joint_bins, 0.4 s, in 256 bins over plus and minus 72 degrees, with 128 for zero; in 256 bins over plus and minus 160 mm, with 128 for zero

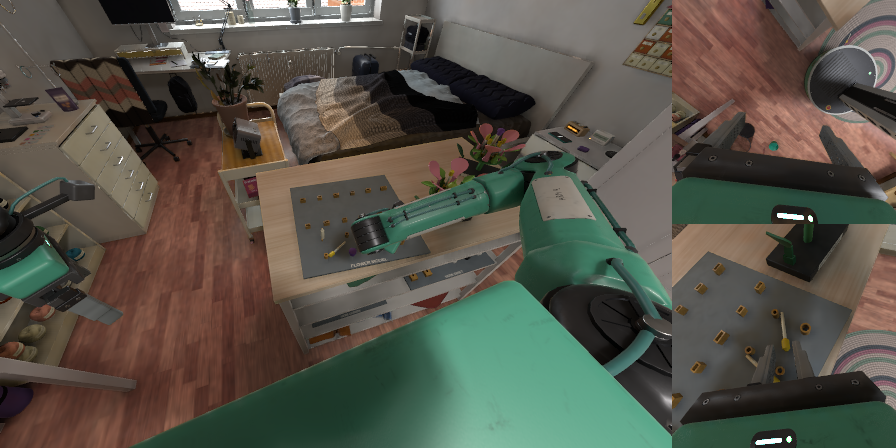R joints 76 53 -107 131 38 -107 140, 468 -320 893, 36 -56 -75, -85 -53 -1, 26. L joints 98 66 -81 133 -77 100 -168, 411 285 1103, -1 0 -100, -83 -55 0, 110. Torso joints 659. Base. Camera 137 -18 1448, 60 -24 -76, -36 -93 1

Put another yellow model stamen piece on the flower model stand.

127 127 128 127 128 127 130 60 128 128 128 128 128 128 128 255 128 128 128 128
